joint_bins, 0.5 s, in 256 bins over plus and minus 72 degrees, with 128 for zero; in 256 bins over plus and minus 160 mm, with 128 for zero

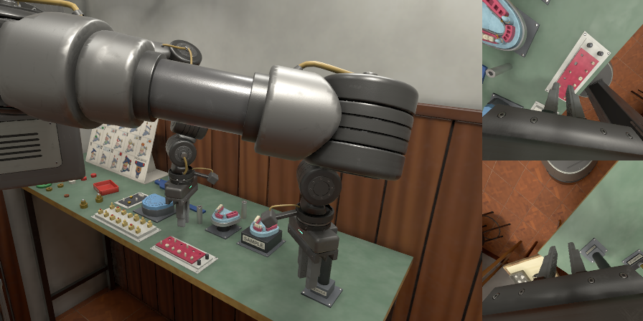R joints 81 36 -103 97 -72 -9 159, 502 -268 138, 0 1 -100, 15 99 1, 23. L joints 85 12 -127 114 -57 -19 -34, 376 130 89, 0 0 -100, -67 -74 0, 15. Torso joints 919. Base. Camera 115 -726 587, 43 84 -34, 89 -45 2

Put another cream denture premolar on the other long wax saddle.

128 128 128 128 128 128 128 52 110 125 130 118 126 116 97 34 128 128 128 128
